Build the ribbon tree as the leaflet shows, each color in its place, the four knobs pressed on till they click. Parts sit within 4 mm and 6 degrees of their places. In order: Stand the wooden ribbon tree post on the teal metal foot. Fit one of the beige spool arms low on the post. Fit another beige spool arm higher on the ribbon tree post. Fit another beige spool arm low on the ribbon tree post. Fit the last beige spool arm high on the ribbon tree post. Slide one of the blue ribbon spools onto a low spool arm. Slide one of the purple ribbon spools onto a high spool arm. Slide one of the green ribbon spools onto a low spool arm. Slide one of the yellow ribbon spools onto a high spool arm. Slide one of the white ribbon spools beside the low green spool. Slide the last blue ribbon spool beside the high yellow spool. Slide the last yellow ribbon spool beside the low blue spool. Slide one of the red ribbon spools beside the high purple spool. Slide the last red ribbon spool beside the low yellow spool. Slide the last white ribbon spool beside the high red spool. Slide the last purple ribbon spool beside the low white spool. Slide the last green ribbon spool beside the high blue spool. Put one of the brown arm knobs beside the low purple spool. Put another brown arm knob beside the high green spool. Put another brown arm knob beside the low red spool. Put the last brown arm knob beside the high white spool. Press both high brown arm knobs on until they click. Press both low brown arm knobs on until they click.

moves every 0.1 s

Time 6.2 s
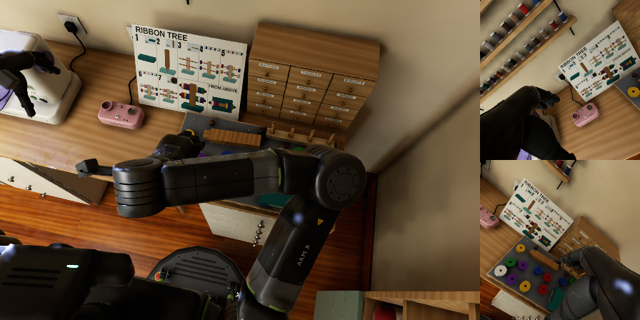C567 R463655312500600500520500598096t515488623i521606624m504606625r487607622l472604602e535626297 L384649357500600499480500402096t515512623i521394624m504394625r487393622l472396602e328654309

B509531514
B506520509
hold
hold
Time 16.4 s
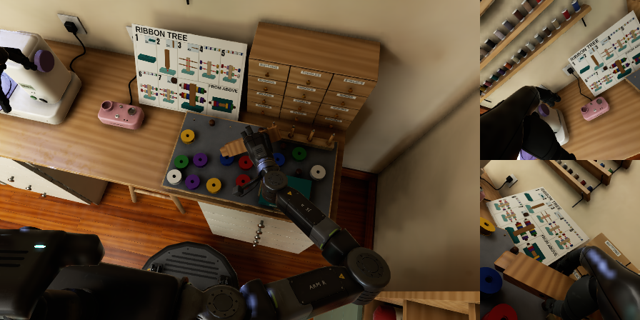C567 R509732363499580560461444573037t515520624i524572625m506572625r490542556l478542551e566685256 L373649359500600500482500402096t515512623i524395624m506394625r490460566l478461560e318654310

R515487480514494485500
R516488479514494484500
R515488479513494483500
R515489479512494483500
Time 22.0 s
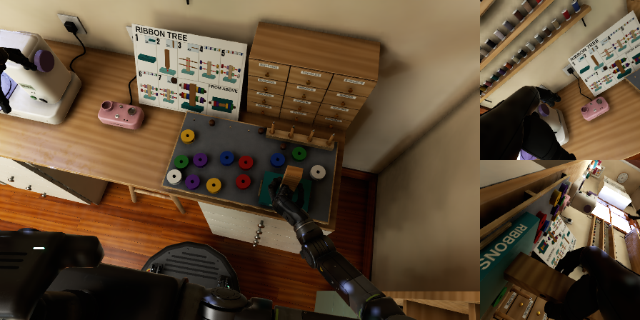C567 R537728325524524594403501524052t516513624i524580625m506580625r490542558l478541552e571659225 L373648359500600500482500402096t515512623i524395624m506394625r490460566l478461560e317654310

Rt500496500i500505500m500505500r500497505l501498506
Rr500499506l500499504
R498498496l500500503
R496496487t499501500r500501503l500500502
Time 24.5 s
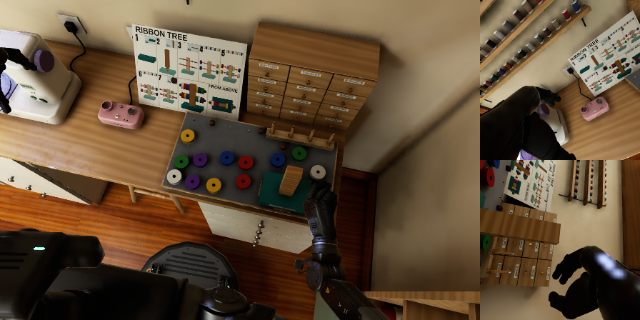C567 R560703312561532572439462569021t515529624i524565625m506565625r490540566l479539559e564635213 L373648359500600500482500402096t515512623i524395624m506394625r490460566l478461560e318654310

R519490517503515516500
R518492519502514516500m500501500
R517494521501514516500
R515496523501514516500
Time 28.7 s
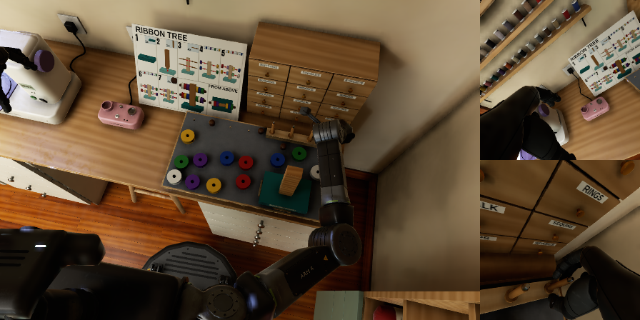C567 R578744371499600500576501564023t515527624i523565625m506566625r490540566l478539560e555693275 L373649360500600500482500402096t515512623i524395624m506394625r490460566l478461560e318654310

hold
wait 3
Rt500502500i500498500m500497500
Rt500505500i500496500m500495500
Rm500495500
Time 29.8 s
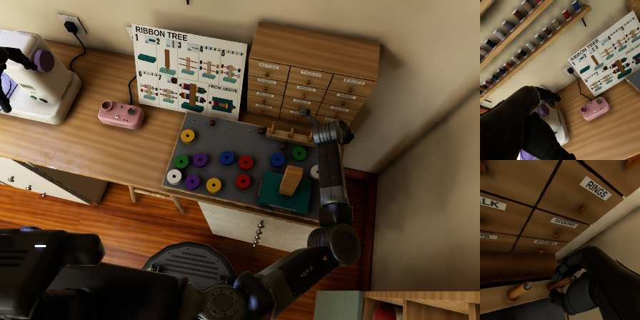C567 R578744371500600500577500564009t516534624i524559625m506557626r490540566l478539560e555694275 L373649360500600500482500402096t515512623i524395624m506394625r490460566l478461560e318654310

Rt499504500i500496500m500494500
Rt499504500i500496500m500495499
Rt500499500m500499499
Rt501504498i500499499m500498498
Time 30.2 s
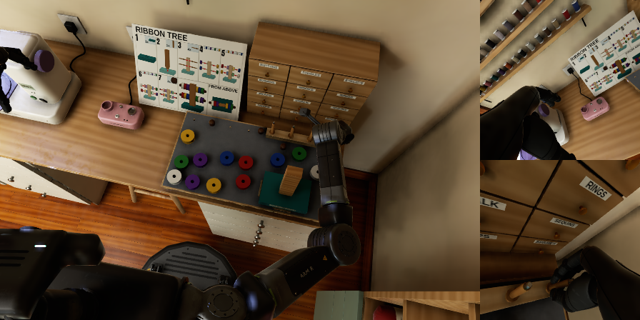C567 R578744371500600500577500564003t515536625i524556626m506553625r490540566l478539560e555694275 L373649360500600500482500402096t515512623i524395624m506394625r490460566l478461560e318654310

Rt501509497i499497498m499497498r500500497l501500498
R499497499
R499488499t500506499m500498500r500500497l501500497
R500477499t501504499i499495499r500500497l501500497
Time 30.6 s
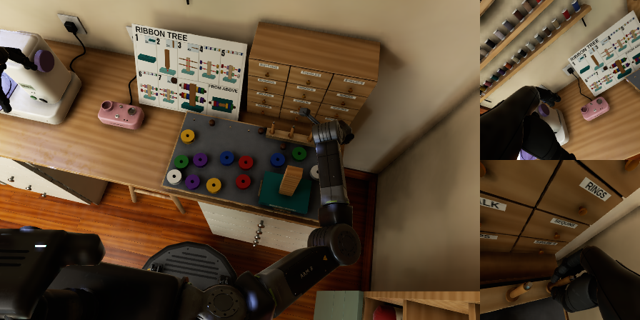C567 R578743371499600500577501564000t515539624i524557625m506551624r490540563l479539557e555694275 L373649360500600500482500402096t515512623i524395624m506394625r490460566l478461560e318654310

R500469499501498503500r500500497
R500467498502497508500t501505499r500500497l500500498
R500465497504495513500i499494498m500499500r500501497l500500498
R499465496505494516500
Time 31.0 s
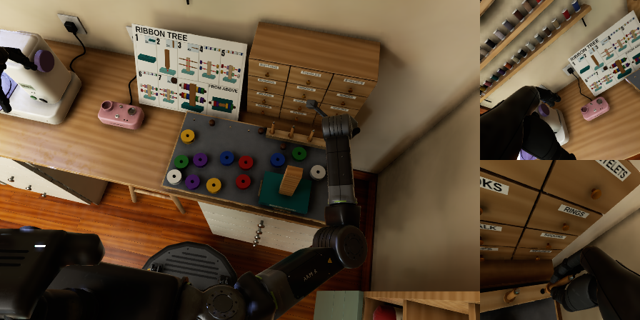C567 R577731371491600502574505567000t515539624i524556626m506551625r490540560l479539554e558690274 L373649360500600500482500402096t515512623i524395624m506394625r490460566l478461560e318654310

R499467493505493519500
R498471492505493520500t501506498i498493498m500498500r499501499l500501499
R498474489505494520500
R497479487506495519500t501507498r500501499l500501499
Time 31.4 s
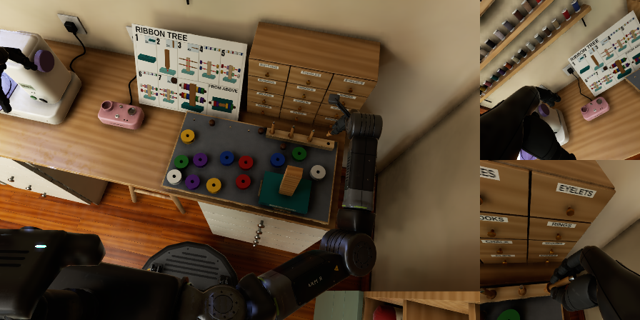C567 R576720368466594507565518574000t515538624i524556626m506550625r490541558l479540553e561686271 L373648359500600500482500402096t515512623i524395624m506394625r490460566l478461560e318654310

R497483485506495520500m500499500r500501499l500501499e508495485
R496487483506495520500e507498484
R497490480506496520500
R496494478506496520500
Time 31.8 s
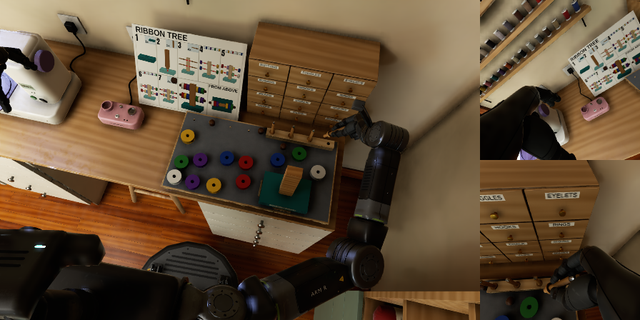C567 R574714362443581511554527580000t515538624i524556626m506550626r490542557l478541552e563686264 L373648359500600500482500402096t515512623i524395624m506394625r490460566l478461560e318654310

R497499475507497520500m500499499
R496502474507497520500t501509497r500501499
R496505471507498520500t501510497i498493497l500501499
R495508469508498520500i498492497
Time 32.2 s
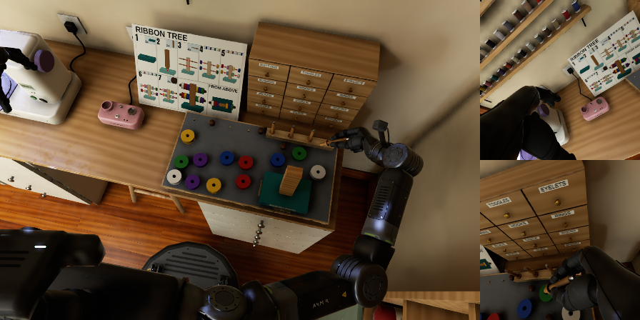C567 R571714353423562515543533584000t515539624i524556626m506550625r490543557l478541552e565689255 L373648359500600500482500402096t515512623i524395624m506394625r490460566l478461560e318654310

R495512466508499520500t502510497m500498499
R494515465509499519500r500500499
R493518463509500519500
R491521463510500519500
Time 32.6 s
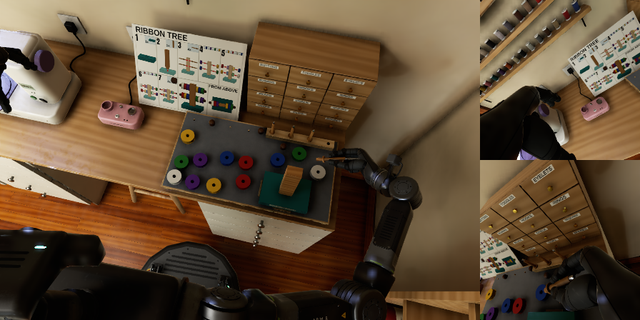C567 R569719340410539521534532588000t515539624i524556626m507550625r490543556l478542551e564696241 L373648359500600500482500402096t515512623i524395624m506394625r490460566l478461560e318654310

R489525462510500519500
R486527462511500518500
R483526466511501516500
R480522473511502514500
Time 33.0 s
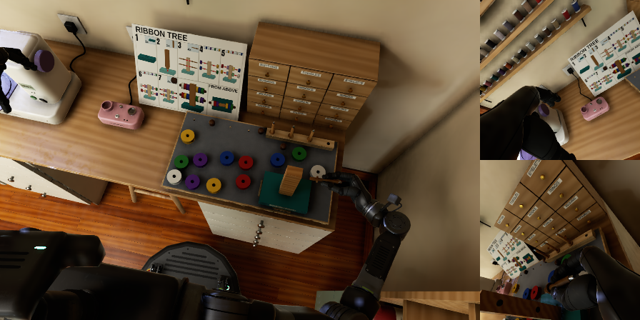C567 R564728326404513525528526592000t515539624i524556626m507550625r490543556l478542551e557707229 L373648359500600500482500402096t515512623i524395624m506394625r490460566l478461560e318654310

R478516483510502511500
R479509492507501508500t502506498i498493497m500501500
R486504499504500505500r500500501
R494501501l501499501
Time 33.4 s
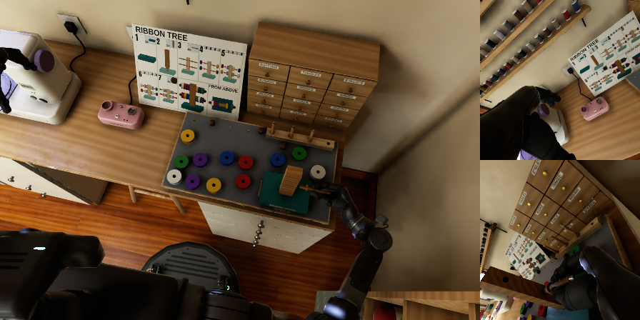C567 R557732321404499528527520594000t515539624i524556626m506550625r490543556l478542551e550715225 L373648359500600500482500402096t515512623i524395624m506394625r490460566l478461560e318654310

hold
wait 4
R499500501
hold
hold
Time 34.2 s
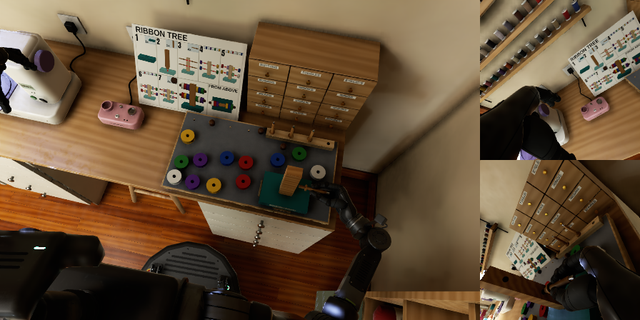C567 R557732322404499528527520594000t515539624i524556625m506550625r490543557l478541552e549716225 L373648359500600500482500402096t515512623i524395624m506394625r490460566l478461560e318654310

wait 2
R499500501
R498500501501499501500
R497500501501498502500
R497500501
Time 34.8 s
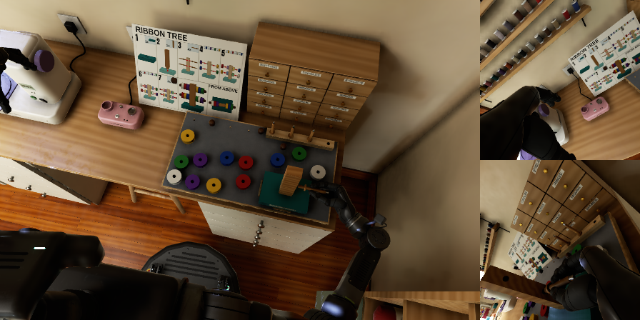C567 R556733322404497526525520595000t515539624i524556625m506550625r490543557l478541552e549716226 L373648359500600500482500402096t515512623i524395624m506394625r490460566l478461560e318654310

R497500501500498501500
R498500501500498501500
R497500501
R497500501500499501500
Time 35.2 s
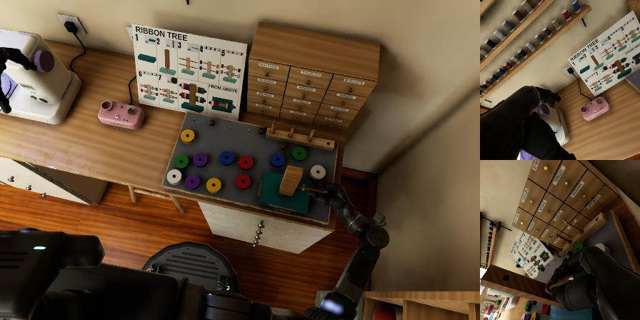C567 R555733322403496524523520595000t515539624i524556625m506550625r490543557l478541552e549717227 L373648359500600500482500402096t515512623i524395624m506394625r490460566l478461560e318654310

R495500501
R494499501e500499497
R493499501e500499496
R494499501e500500497
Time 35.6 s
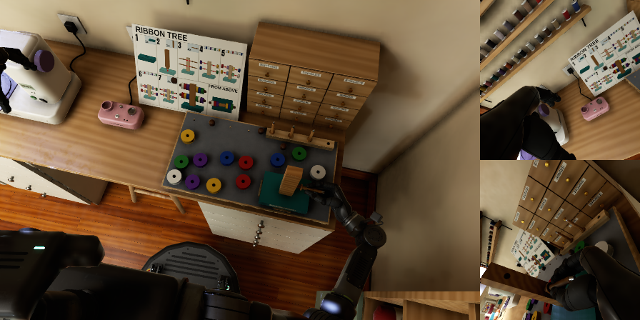C567 R553733322403495524523520595000t515539624i524556625m506550625r490543557l478541552e549717227 L373648359500600500482500402096t515512623i524395624m506394625r490460566l478461560e318654310

R494499502e498501498
R494499502e498502498
R493499502e498501498
R494500501
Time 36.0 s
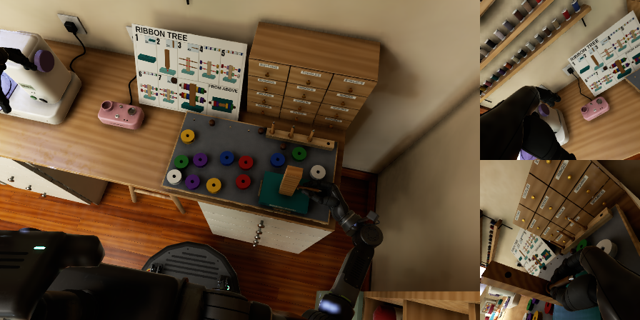C567 R550733323403495524523520595000t515539624i524556625m506550625r490543557l478541552e548717226 L373648359500600500482500402096t515512623i524395624m506394625r490460566l478461560e318654310

R495500501
R496500501
R497499501
hold
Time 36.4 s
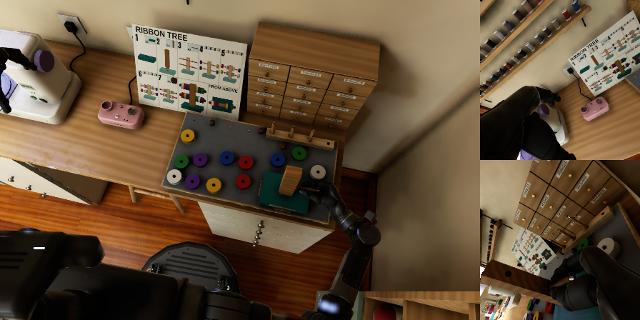C567 R549733323403495524523520595000t516539624i524556625m506550625r490543557l478541552e548717226 L373648359500600500482500402096t515512623i524395624m506394625r490460566l478461560e318654310

hold
Rt501505498i499494498
Rt500502499i500498499
Rt500499500i500501500
Rt500499500i500502500m500502500
Rt500498500i499502500m500503500
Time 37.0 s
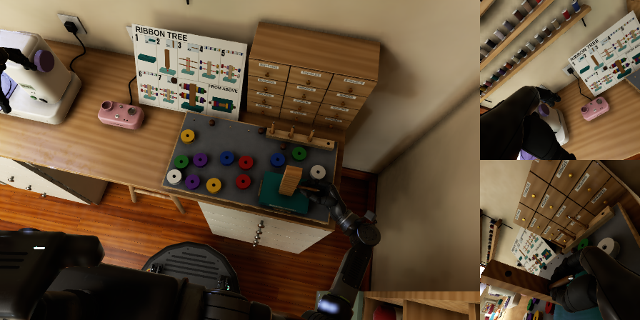C567 R549733323403495524523520595002t515537624i524558626m506551625r490543557l478541552e548717225 L373648359500600500482500402096t515512623i524395624m506394625r490460566l478461560e318654310

Rt500497500i499502500m500504500
Rt500494500i499505500m500509500r500499501l500500501
Rt500489500i500510499m500515500r500498503
Rm500514500r500497504l500498505
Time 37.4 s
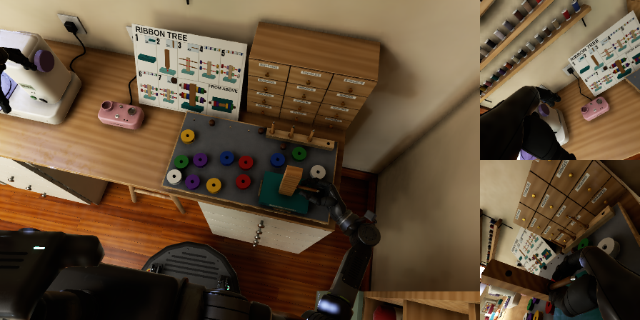C567 R549733323403495524523520595020t515529624i523565625m506563625r490541559l478541553e548717225 L373648359500600500482500402096t515512623i524395624m506394625r490460566l478461560e318654310

Ri501505500r500499506
Rl500500503
Rr500501503l500500503
R502499500r500500502
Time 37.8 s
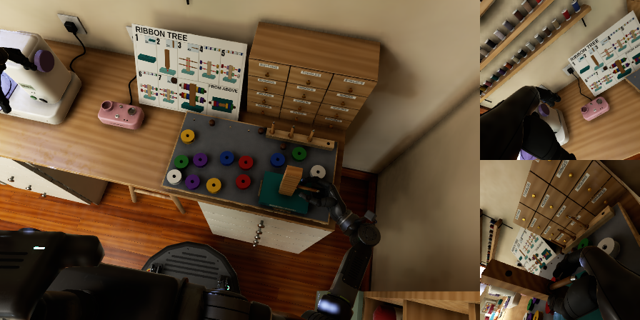C567 R549733323403495524523520595028t515525624i524568625m506569625r490541564l478540558e548717225 L373648359500600500482500402096t515512623i524395624m506394625r490460566l478461560e318654310

R513499497r500500502
R526499494l501500501
R537499491
R541499491500500499500
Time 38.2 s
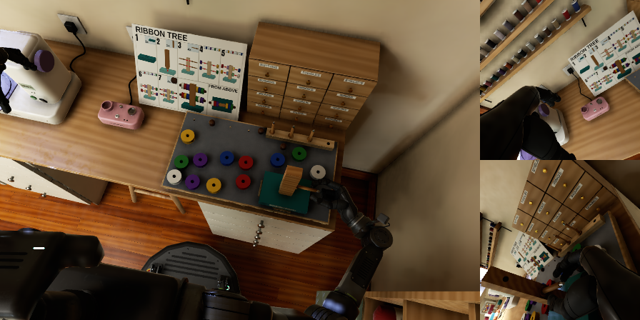C567 R559733321403495524523520595028t515525624i524568625m506569625r490540566l479539559e550716229 L373648359500600500482500402096t515512623i524395624m506394625r490460566l478461560e318654310

R537496496499499492500
R530493503498498485500
R518489511498497480500
R509488517498497479500
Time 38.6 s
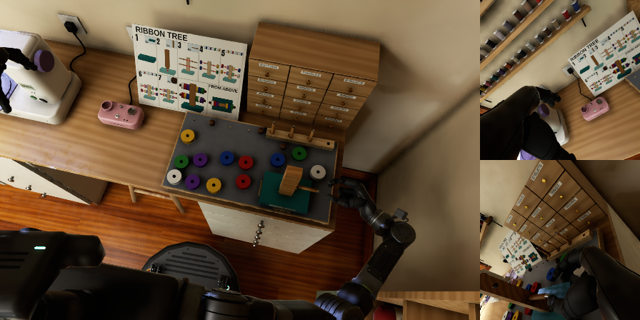C567 R570731322403514521524517596028t515525624i524568625m506569625r490541566l479539559e556709235 L373648359500600500482500402096t515512623i524395624m506394625r490460566l478461560e318654310

R501486523498497478500
R498486526497498478500e512481506
R494487528497498478500e511482507
R493488530497498478500e510483510
